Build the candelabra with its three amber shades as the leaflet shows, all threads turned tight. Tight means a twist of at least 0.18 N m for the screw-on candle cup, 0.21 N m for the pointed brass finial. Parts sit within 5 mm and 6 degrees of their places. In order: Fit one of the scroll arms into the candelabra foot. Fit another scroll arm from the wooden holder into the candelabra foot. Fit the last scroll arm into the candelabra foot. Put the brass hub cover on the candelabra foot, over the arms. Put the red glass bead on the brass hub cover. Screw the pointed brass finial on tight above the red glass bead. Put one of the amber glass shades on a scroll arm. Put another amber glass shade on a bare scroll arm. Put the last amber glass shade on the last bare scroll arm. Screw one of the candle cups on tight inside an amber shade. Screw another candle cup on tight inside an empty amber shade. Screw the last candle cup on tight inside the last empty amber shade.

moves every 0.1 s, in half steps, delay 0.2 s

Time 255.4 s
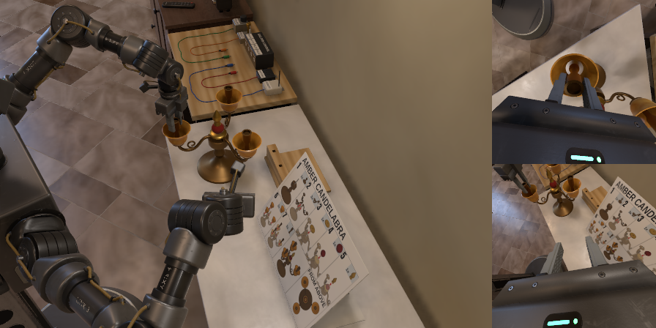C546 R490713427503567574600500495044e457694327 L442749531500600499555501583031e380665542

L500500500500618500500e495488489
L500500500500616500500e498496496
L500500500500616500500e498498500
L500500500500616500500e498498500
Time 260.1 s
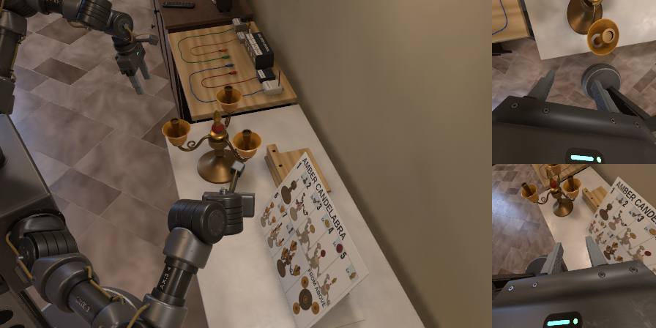C546 R490713427503567574600500495044e457694327 L418723551520598497488500401071e340650559

hold
hold
hold
hold
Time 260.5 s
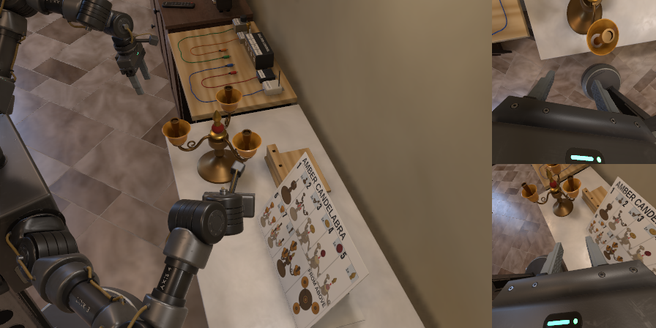C546 R491713427503567574600500495044e457694327 L418723551520598497488500401071e340650559

hold
hold
hold
hold
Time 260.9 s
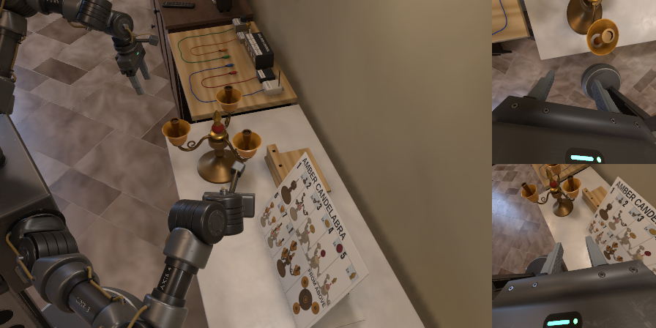C546 R491713427503567574600500495044e457694327 L418723551520598497488500401071e340650559

done
